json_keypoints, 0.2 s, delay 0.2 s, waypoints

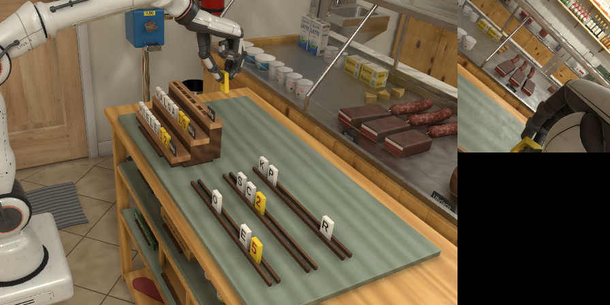R 654 47 314, 19 -8 -98, 98 2 19, 7, tips 21 51 176, 33 79 177, 9 79 177, -15 60 80, -31 59 72. Base. Camera 86 -1033 784, 42 75 -51, 89 -45 6
{"arm": {"points": [631.1, 56.6, 431.7, 641.0, 46.3, 311.8, 667.4, 46.8, 317.0], "thumb": [21.1, 51.0, 176.4], "index": [32.9, 79.4, 177.4], "middle": [8.6, 79.2, 177.1], "ring": [-14.5, 60.3, 79.6], "little": [-31.0, 59.2, 72.3]}, "base": [0.0, 0.0, 0.000]}

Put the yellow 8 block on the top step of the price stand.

{"arm": {"points": [632.0, 145.3, 441.8, 645.0, 135.8, 322.5, 664.6, 136.2, 326.3], "thumb": [22.3, 68.2, 171.1], "index": [31.5, 72.0, 174.8], "middle": [8.1, 71.2, 173.5], "ring": [-14.8, 60.8, 79.1], "little": [-30.4, 59.1, 72.3]}, "base": [-0.1, 0.3, 0.001]}
